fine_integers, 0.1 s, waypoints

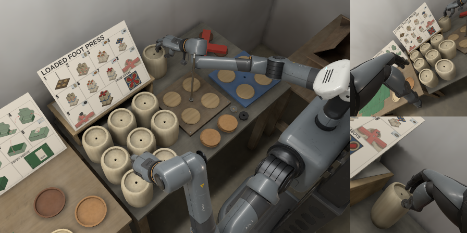R 837 -35 178, 44 9 -89, 87 19 45, 29, tips 17 24 124, 26 70 125, 6 70 125, -13 40 67. L 337 497 424, 0 0 -100, -100 0 0, 96, tips 17 13 122, 29 -106 123, 6 -107 125, -13 -40 67. Base. Camera 0 740 1399, 37 -38 -84, -72 -70 0
83654,-3531,17794,17617,21765,5183,2884,1706,2432,12383,2559,6973,12466,560,6959,12459,-1310,4025,6692,33657,49658,42361,22211,-22214,8,9600,1681,1299,12183,2906,-10603,12347,560,-10695,12458,-1310,-4015,6667,0,0,0

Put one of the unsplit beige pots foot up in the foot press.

83739,-3645,15545,17575,21836,5150,2871,1714,2431,12384,2558,6960,12387,560,6973,12465,-1308,4103,6687,33659,49578,42318,22213,-22216,7,9600,1685,1269,12194,2906,-10603,12347,560,-10695,12458,-1301,-4016,6656,3,-1,8
